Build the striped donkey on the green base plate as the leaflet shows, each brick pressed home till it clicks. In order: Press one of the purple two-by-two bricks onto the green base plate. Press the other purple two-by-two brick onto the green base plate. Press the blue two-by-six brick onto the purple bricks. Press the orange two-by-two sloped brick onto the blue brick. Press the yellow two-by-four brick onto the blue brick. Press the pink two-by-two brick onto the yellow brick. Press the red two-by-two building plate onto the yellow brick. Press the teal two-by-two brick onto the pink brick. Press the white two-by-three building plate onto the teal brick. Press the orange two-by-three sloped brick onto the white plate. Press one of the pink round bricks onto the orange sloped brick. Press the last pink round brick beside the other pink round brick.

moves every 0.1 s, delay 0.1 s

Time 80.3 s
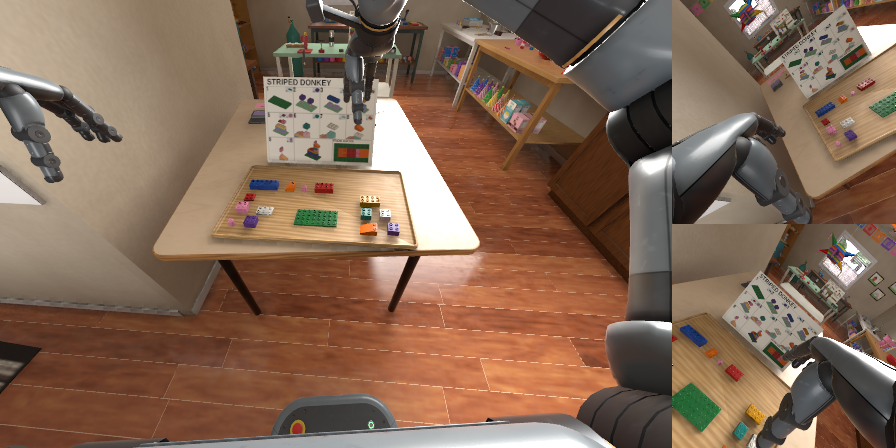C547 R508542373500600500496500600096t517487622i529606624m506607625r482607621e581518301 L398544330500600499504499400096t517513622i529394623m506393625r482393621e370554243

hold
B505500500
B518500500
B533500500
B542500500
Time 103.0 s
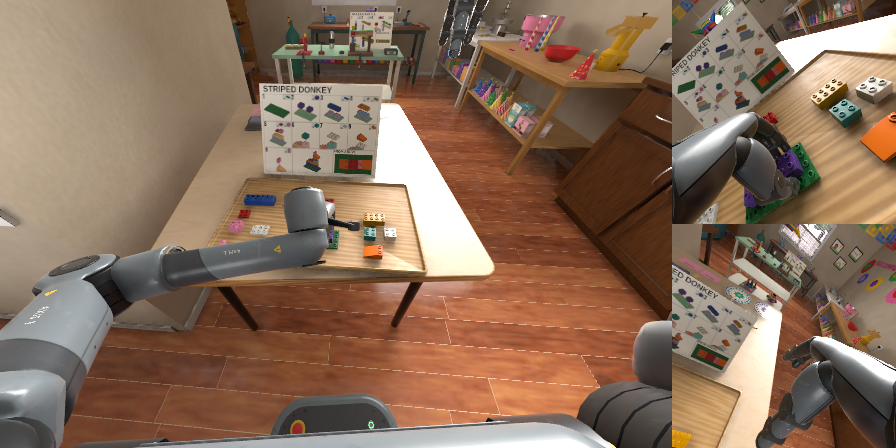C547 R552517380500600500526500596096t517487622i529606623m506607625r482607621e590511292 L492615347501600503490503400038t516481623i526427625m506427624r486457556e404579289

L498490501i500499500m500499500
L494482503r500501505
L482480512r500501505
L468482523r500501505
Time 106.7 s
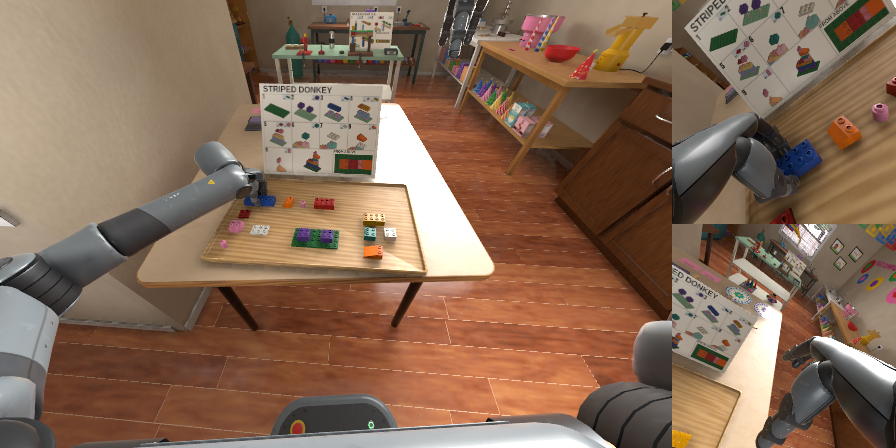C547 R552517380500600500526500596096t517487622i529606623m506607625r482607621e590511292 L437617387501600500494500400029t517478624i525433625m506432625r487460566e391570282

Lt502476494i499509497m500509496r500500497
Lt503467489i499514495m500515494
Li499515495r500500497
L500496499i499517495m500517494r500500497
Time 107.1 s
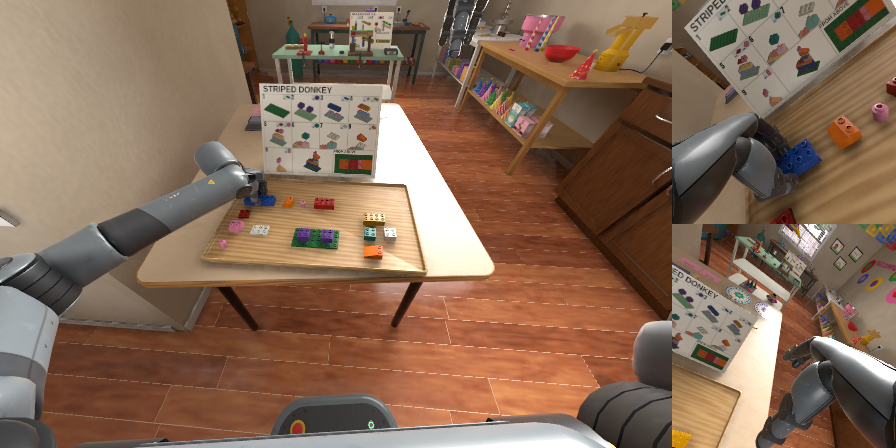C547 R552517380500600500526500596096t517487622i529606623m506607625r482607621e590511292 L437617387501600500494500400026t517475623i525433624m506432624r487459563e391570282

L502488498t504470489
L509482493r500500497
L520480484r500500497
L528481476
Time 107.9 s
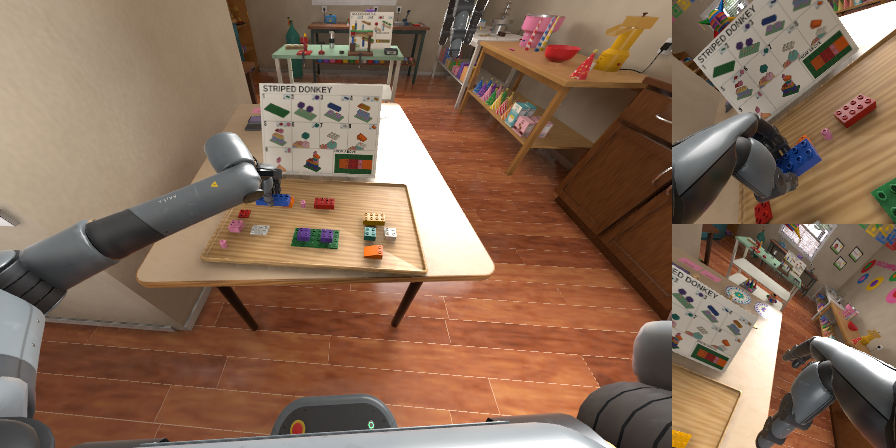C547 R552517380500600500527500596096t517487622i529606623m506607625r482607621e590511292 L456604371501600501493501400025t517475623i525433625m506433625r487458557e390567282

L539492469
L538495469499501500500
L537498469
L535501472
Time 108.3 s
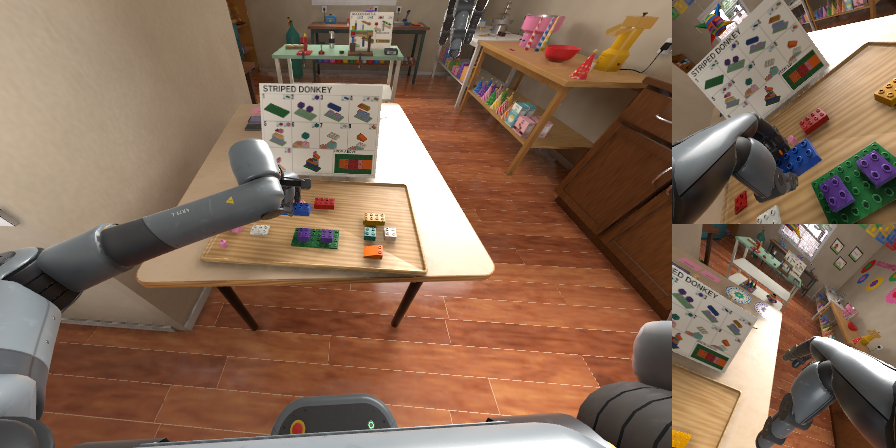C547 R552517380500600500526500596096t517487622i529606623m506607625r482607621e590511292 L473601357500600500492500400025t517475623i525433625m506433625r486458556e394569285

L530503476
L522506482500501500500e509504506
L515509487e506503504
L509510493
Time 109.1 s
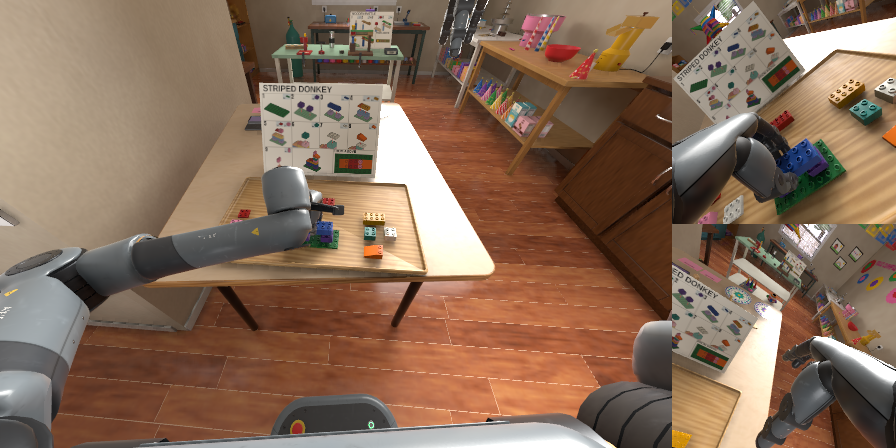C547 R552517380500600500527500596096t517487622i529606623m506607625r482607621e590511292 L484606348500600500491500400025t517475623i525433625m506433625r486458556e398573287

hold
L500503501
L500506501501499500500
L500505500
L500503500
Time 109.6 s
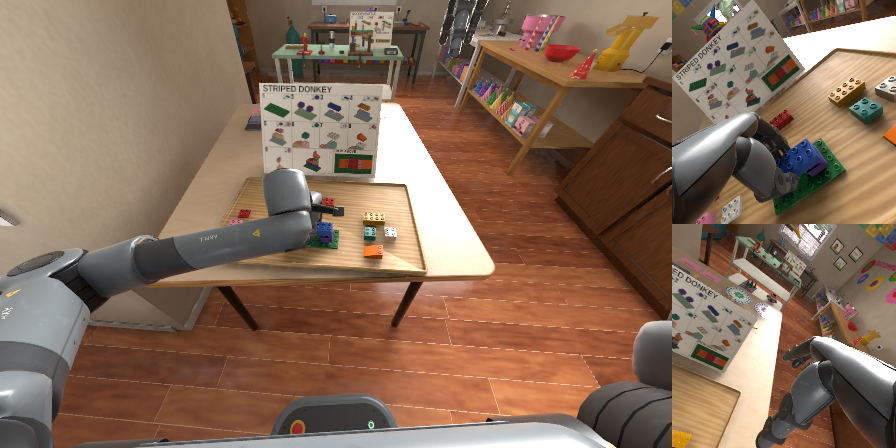C547 R552517380500600500526500596096t517487622i529606623m506607625r482607621e590511292 L484608348500600501492501400025t517475623i525433625m506433625r486458556e398574287

L501503500
L501503500
hold
L500503500
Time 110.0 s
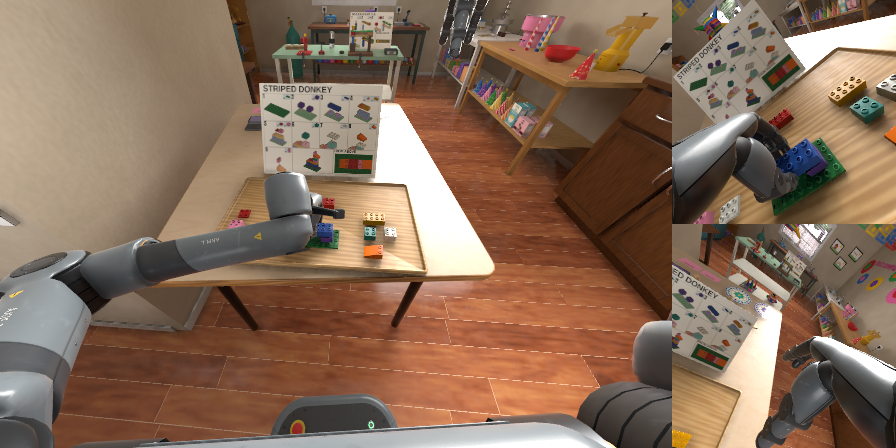C547 R552517380500600500526500596096t517487622i529606623m506607625r482607621e590511292 L484609349501600501492501400025t517475623i525433625m506433625r486458556e399574287

hold
hold
L501501500499501501500
L501499500
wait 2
L500501499
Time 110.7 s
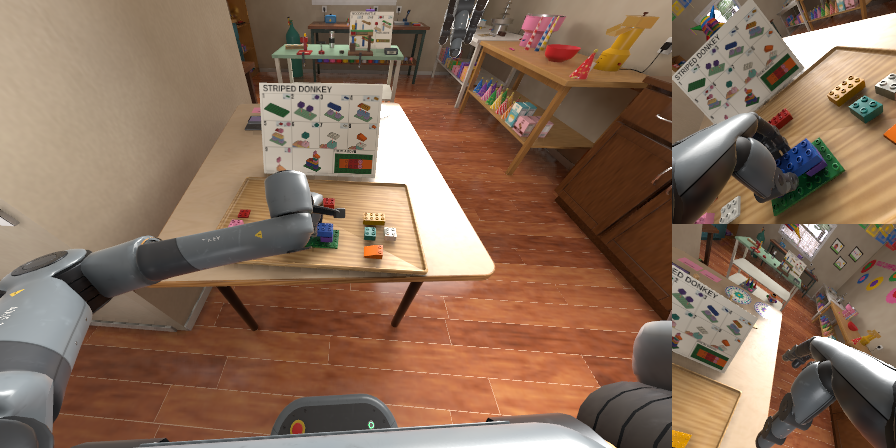C547 R552517380500600500527500596096t517487622i529606623m506607625r482607621e590511292 L484608348500600500491500400026t517475623i525433625m506433625r486458556e399574287

L500502499
L500502500
hold
hold
L500505500t505467487i499518494m500517492r500499500
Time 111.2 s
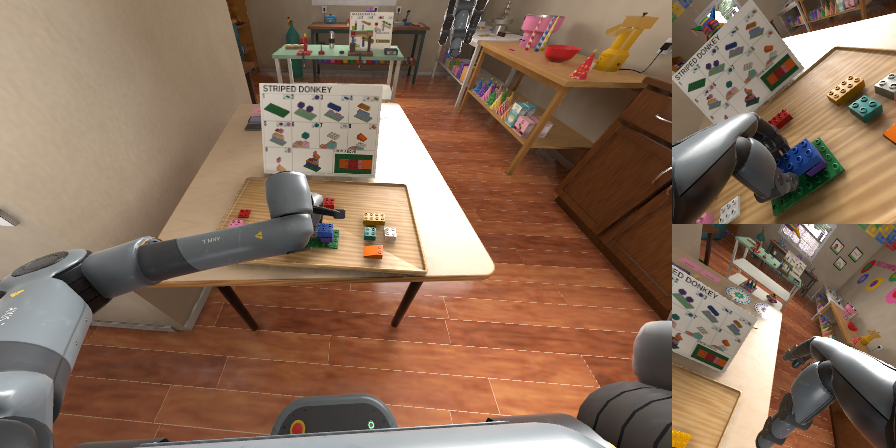C547 R552517380500600500526500596096t517487622i529606623m506607625r482607621e590511292 L484609348500600501491501400025t517475623i525433625m506433625r486458556e399574288

L500509500t505466487m500518492
L500512500
L500514500m500517493
L500517500499500500500t504466487
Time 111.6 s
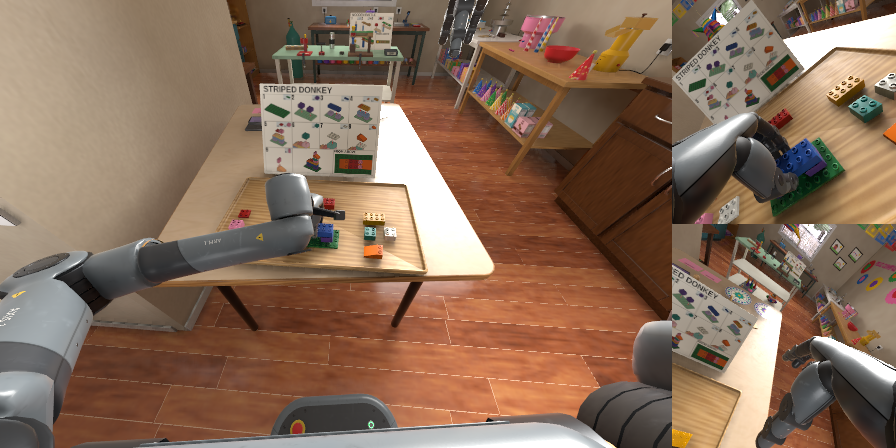C547 R552517380500600500526500596096t517487622i529606623m506607625r482607621e590511293 L485609349500600502491502400025t517475623i525434624m506434624r486457556e399575288

L499519500
hold
L499516500
L500510500
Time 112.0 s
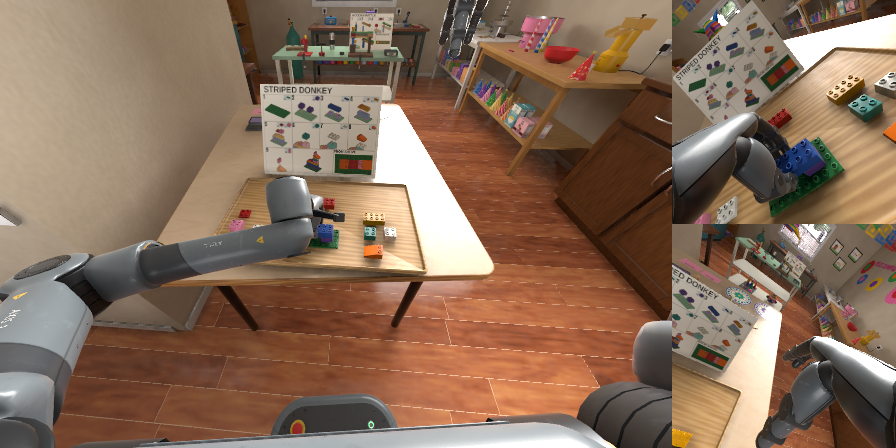C547 R552517380500600500526500596096t517487622i529606623m506607625r482607621e590511293 L485610349500600502491502400025t516475623i525434624m506434624r486457556e399576288

L500504500
L500503500
L500503499
hold
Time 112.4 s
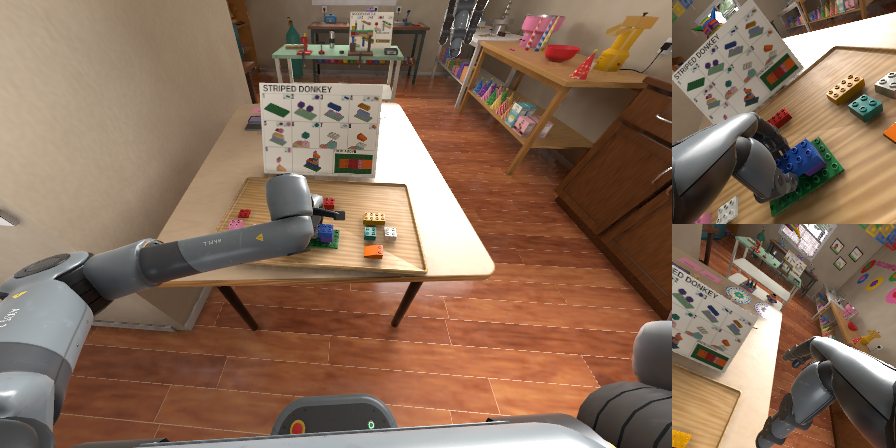C547 R552517380500600500527500596096t517487622i529606623m506607625r482607621e590511292 L484610348500600501491501400025t516475623i525434624m506434624r486457556e399575287

hold
Lt503473491i499513496m500513495
Lt501491498i500505499m500505499
Lt500501500i500499500m500499500
Lt500501500i500499500m500499500
Lt500501500i500498500m500498500
Lt500502500i500498500m500498500
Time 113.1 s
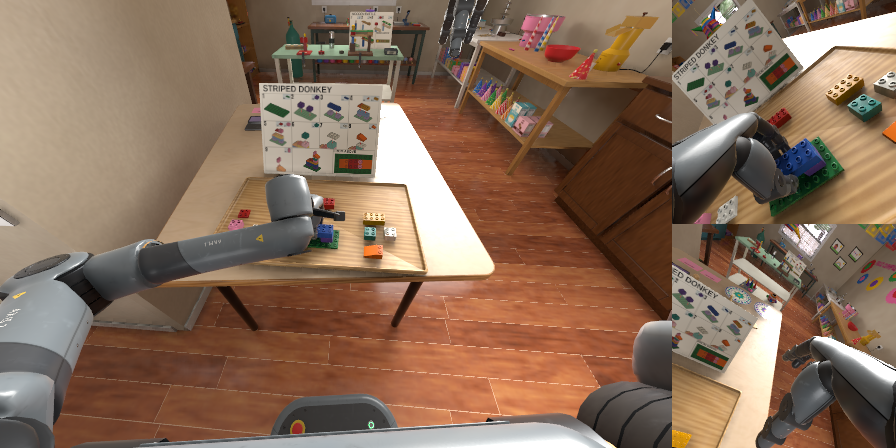C547 R552517380500600500526500596096t517487622i529606623m506607625r482607621e590511292 L485610348500600501491501400030t516478623i525431625m506431624r486457556e399575287

Lt500505500i500495500m500495500r500501502
Lt500504500i500495500m500495500r500501505
Lt500502500r500501505
Lr500501505
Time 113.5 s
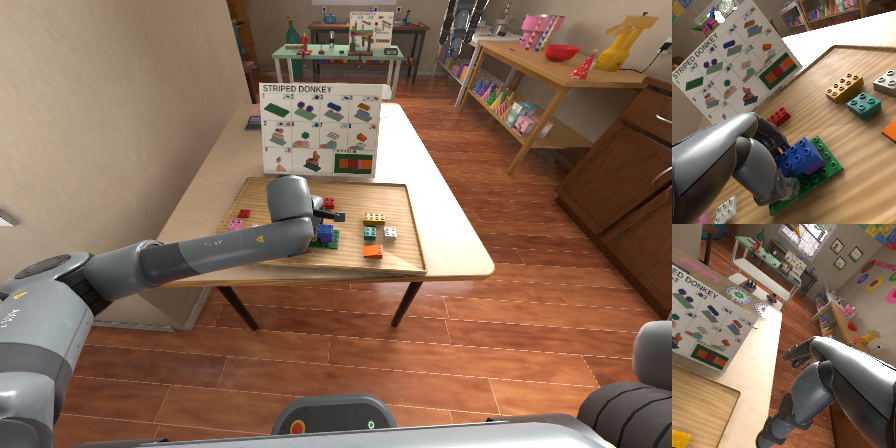C547 R552517380500600500527500596096t517487622i529606623m506607625r482607621e590511292 L484611348500600501491501400039t516481623i526426625m506426625r487458560e399575287

L500498500r500501505
L499491500r500501504
L499481501t500499500r500501503
L496469507r500501502e498483506
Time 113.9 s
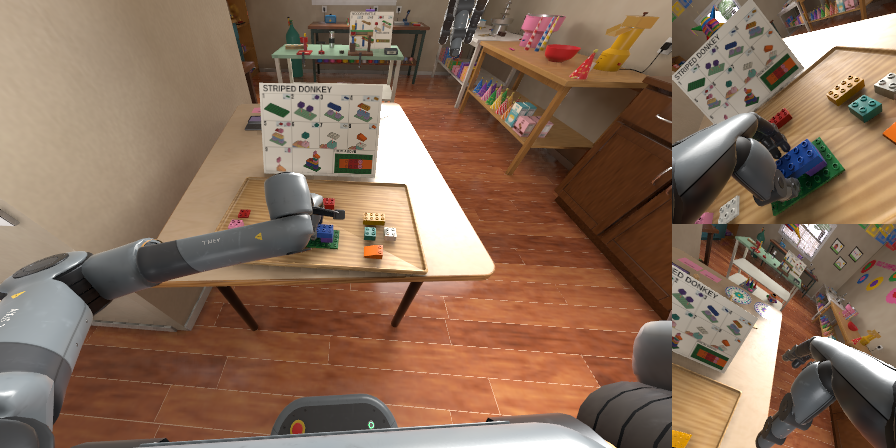C547 R552517380500600500526500596096t517487622i529606623m506607625r482607621e590511292 L484608348500600501491501400039t516481623i526426625m506426625r487459565e399575287

L490463514
L481471526500501500500
L474485537499502500500
L470500542
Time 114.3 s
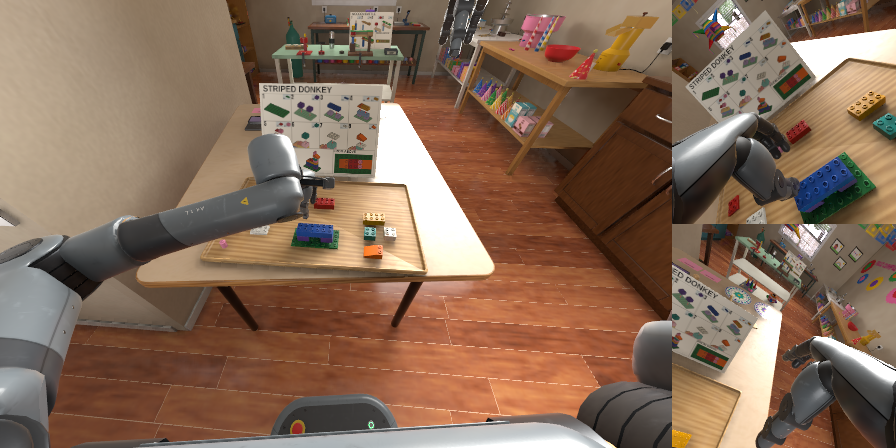C547 R552517380500600500526500596096t517487622i529606623m506607625r482607621e590511292 L477595359500600500489500401038t516481623i526426625m506426625r487460567e397567289

L469511542500501500500
L470517541
L472518538501501500500
L477519531e502501501
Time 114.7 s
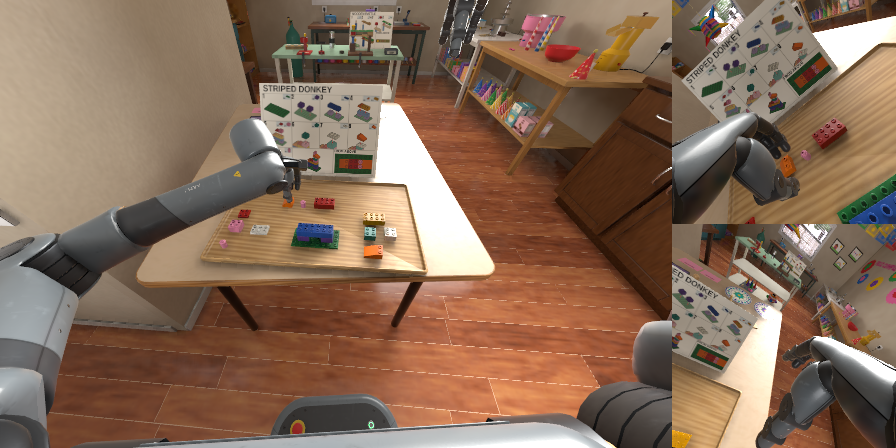C547 R552517380500600500526500596096t517487622i529606623m506607625r482607621e590511292 L464601377500600499488499401038t516480623i526426625m506426625r487460567e397567289

L482518525
L489516515
L495514506
L499508502
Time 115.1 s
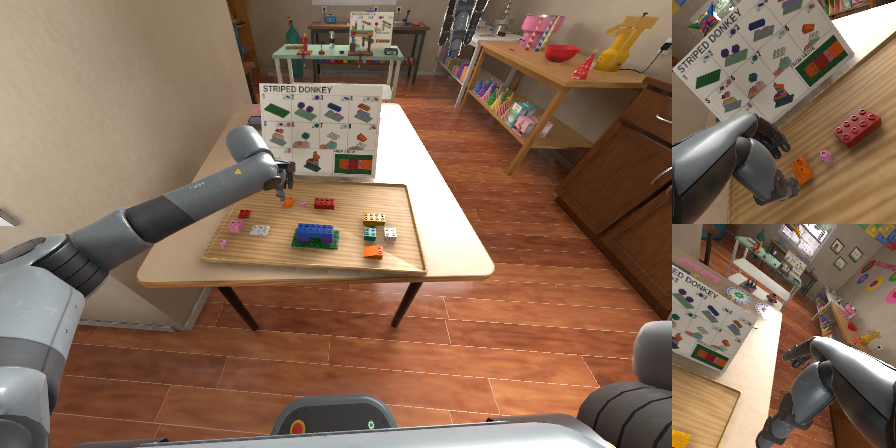C547 R552517380500600500526500596096t517487622i529606623m506607625r482607621e590511292 L459608384500600500488500401038t516480623i526426625m506426625r487460567e398569289

hold
hold
hold
L502505500
L504511500
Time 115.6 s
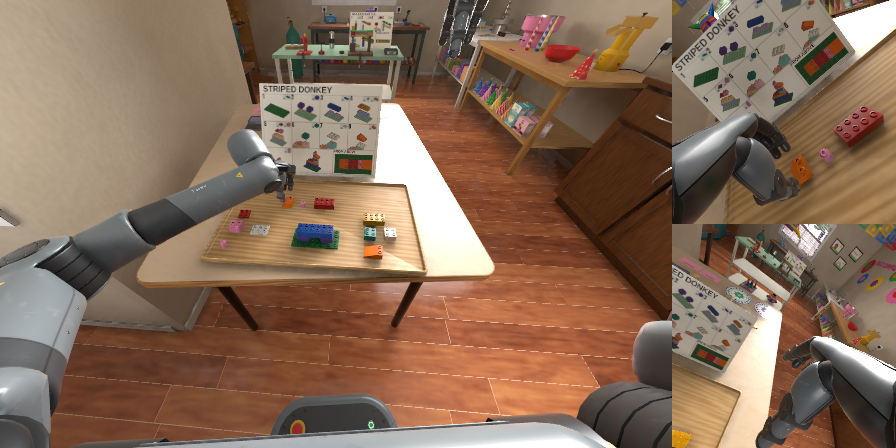C547 R552517380500600500526500596096t517487622i529606623m506607625r482607621e590511292 L459609384500600500488500401038t516480623i526426625m506426625r487460567e399569289

L504515501500500499500
L502516501
L500514500
L500509499
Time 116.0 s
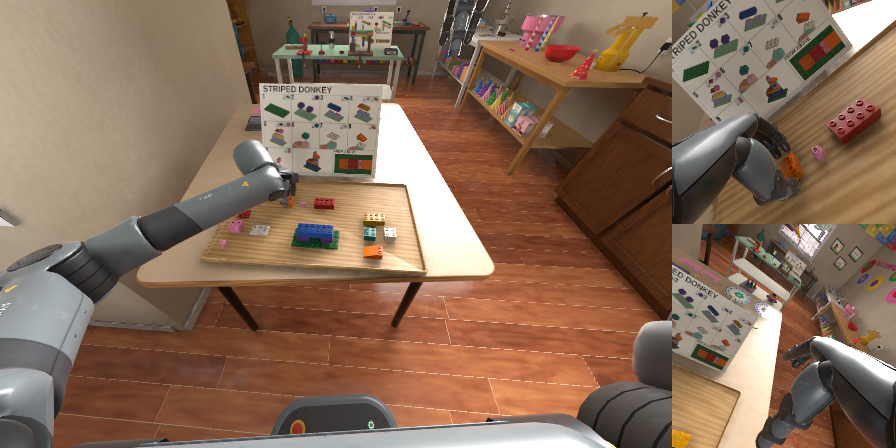C547 R552517380500600500526500596096t517487622i529606623m506607625r482607621e590511292 L460616384501600500488500401038t516480623i526426625m506426625r487460567e400572289

hold
L500501500
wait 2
Lt500498500i500502500m500503500
Lt500496500i500505500m500505500
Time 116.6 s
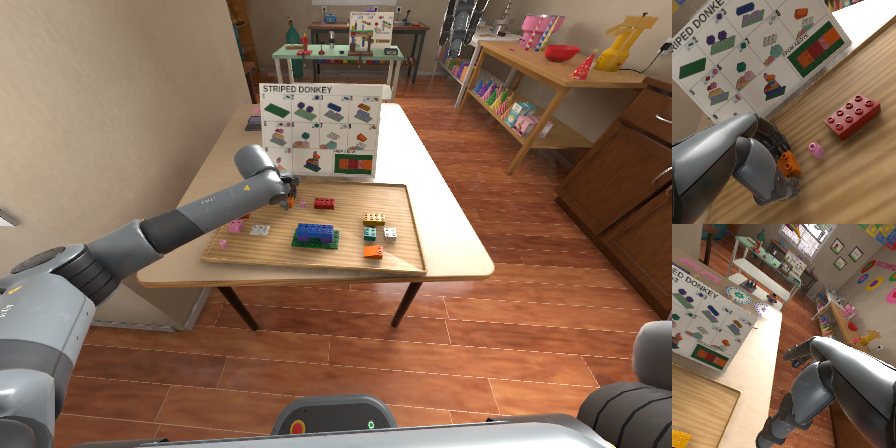C547 R552517380500600500526500596096t517487622i529606623m506607625r482607621e590511292 L460617384501600500488500401038t516480623i526426625m506426625r487460567e400573289

Lm500505500
Lt500496500i500505500m500505500
Lt500497500i500505500m500505500
Lt500502500m500501500
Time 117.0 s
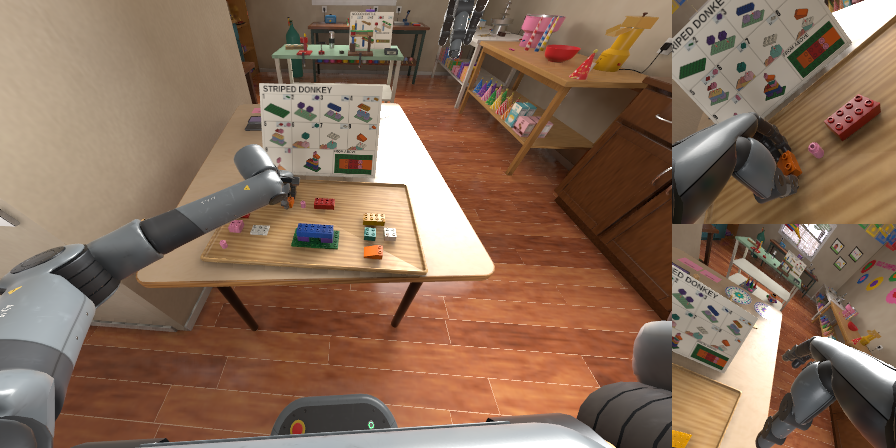C547 R552517380500600500526500596096t517487622i529606623m506607625r482607621e590511292 L460617384501600500488500401029t516477623i525431625m506432625r487460567e400573289

Lt501495499i500502499m500502499
Lt502484496i500505498m500506497r500500498
Lt503474493i499509497m500510496r500500497
Lt502475493i499511497m500511496
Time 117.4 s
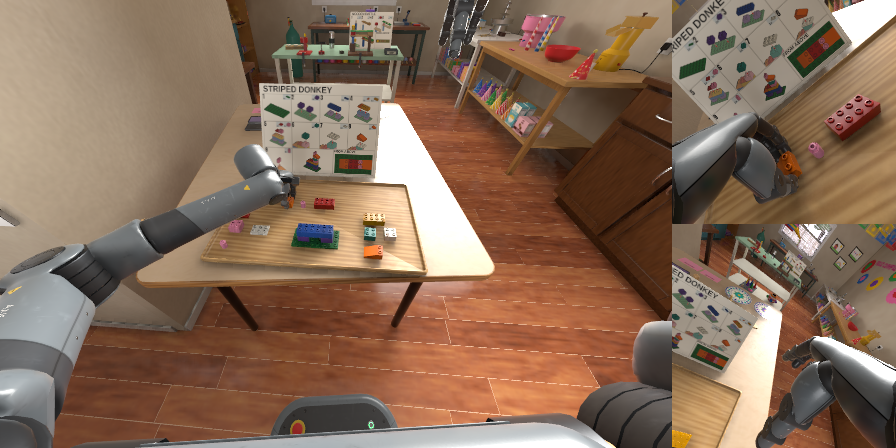C547 R552517380500600500526500596096t517487622i529606623m506607625r482607621e590511292 L460617384501600500488500401027t517475623i525432624m506432624r487460565e400573289

L500498499t502476493i499512497m500512496r500500497
L501491499i499513497r500500497
L503483497500502500500
L507480492500510500500r500500497
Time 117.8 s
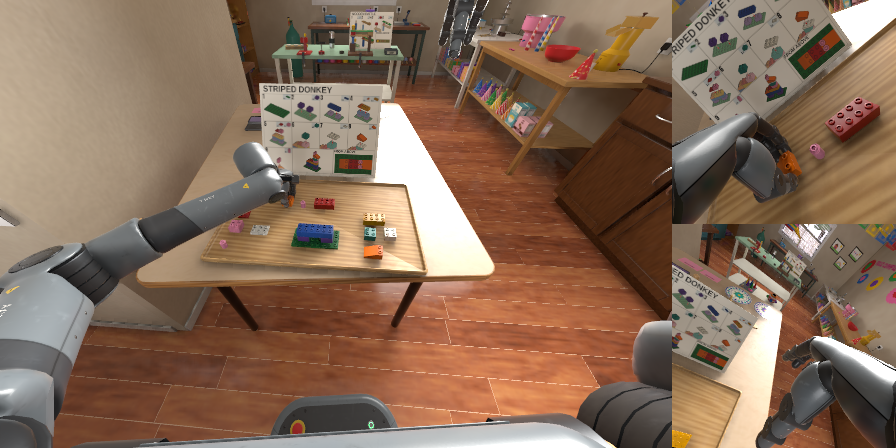C547 R552517380500600500526500596096t517487622i529606623m506607625r482607621e590511292 L461613384501600500487500401026t516475623i525433624m506433624r487460562e399571289

L511482486500519500500
L512487485500526501500
L511491486500531500500r500499498e492487498
L510494488500533500500
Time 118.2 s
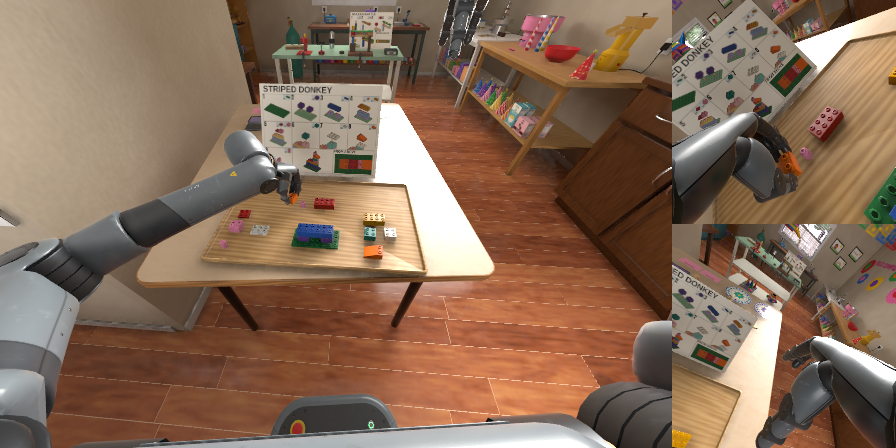C547 R552517380500600500526500596096t517487622i529606623m506607625r482607621e590511292 L465607378500600500452500412026t516475623i525433625m506433624r487460559e396567288

L510495488500533500500
L509496489500533500500r500499498
L509497490500534500500
L509497490499534500500
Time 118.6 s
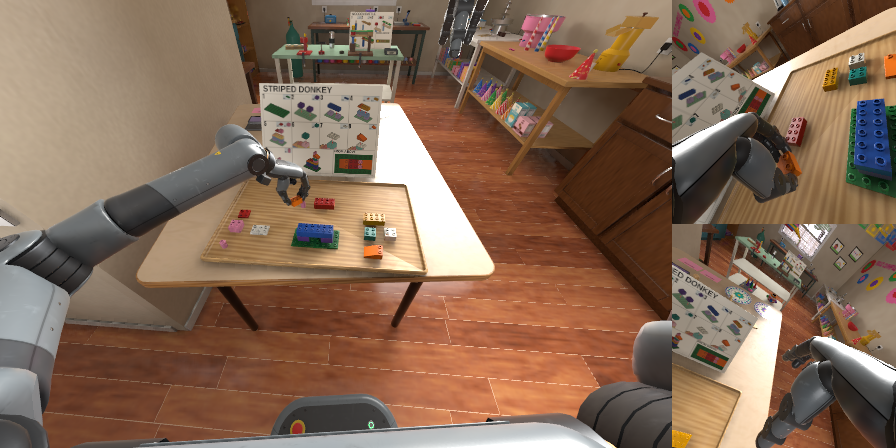C547 R552517380500600500526500596096t517487622i529606623m506607625r482607621e590511292 L469606373500600501416500446026t516475623i525433625m506433624r487458557e396564289

L508497490499533500500
L508497490500533500500
L508496491500533500500
L508497491500534500500
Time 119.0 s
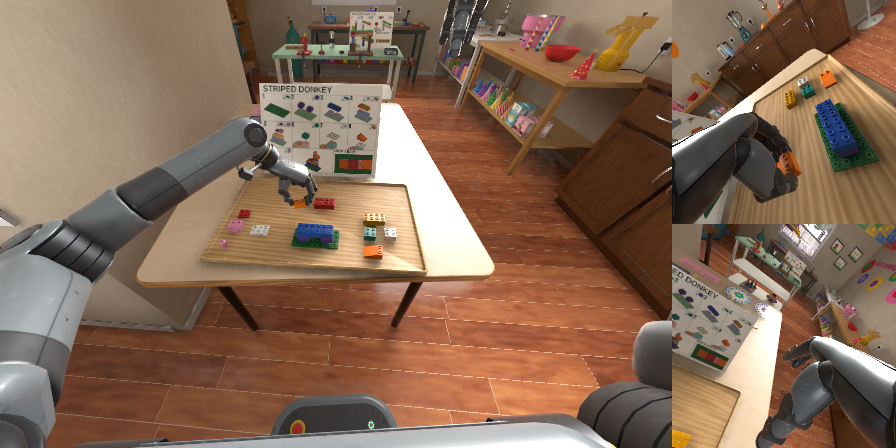C547 R552517380500600500526500596096t517487622i529606623m506607625r482607621e590511292 L473604369501600501400501492026t516475623i525433625m506433624r487458557e403564294

L508497491500534501500
L508497490500533501500
L508497490499533501500
L508497491499533501500
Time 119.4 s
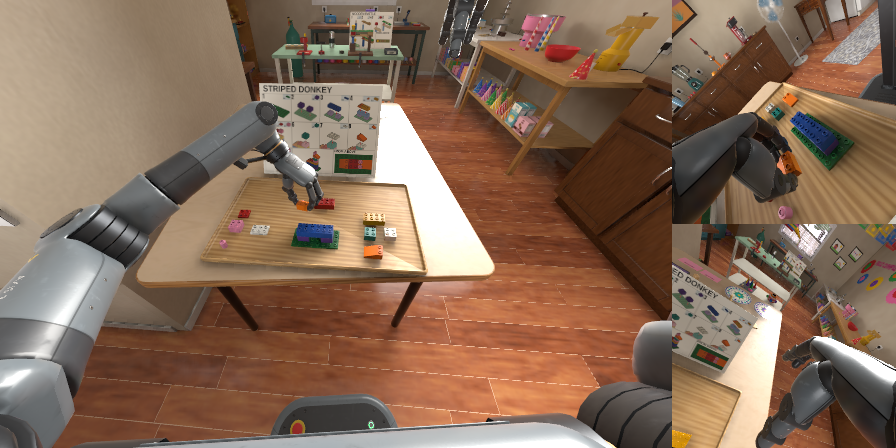C547 R552517380500600500527500596096t517487622i529606623m506607625r482607621e590511292 L476603365501600500409500542026t516475623i525433625m506433624r487458557e414562301

L508497491500533501500e529490512
L509497490500533500500e529490511
L509497490500533501500e529489509
L509497489500533501500e525483507
